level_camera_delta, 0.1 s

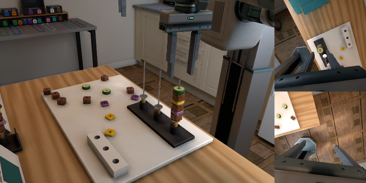R -79 202 1341, 0 100 0, -17 0 99, 128. L 127 254 625, 0 100 0, -95 0 -31, 52. Base. Camera 496, 1 46 89, 100 -1 0

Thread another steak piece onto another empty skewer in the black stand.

R500500500 L500485500500500500500 B500500500
